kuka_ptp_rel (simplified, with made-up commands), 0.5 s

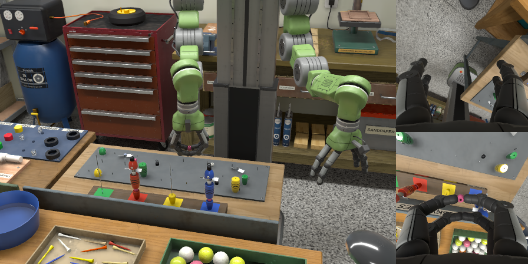R joints -14 22 32 65 104 165 15, 573 -73 190, 0 0 -100, -23 97 0, 7, tips 18 -13 131, 18 10 131, -18 6 129, -18 -6 129. L joints 20 5 63 40 127 138 -130, 537 366 162, 0 0 -100, 53 -85 0, 126, tips 18 74 147, 18 -74 147, -18 -74 147, -18 74 147. Torso joints 825. Base. Camera 1589 222 871, -84 -22 -50, -24 97 -2

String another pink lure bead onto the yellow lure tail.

R: PTP_REL {A1 5.57, A2 16.45, A3 -20.90, A4 0.55, A5 11.71, A6 -12.70, A7 20.48}
R: GRIP(0.0)
L: PTP_REL {A1 0.07, A2 -0.48, A3 0.44, A4 0.22, A5 -0.11, A6 0.20, A7 -0.21}
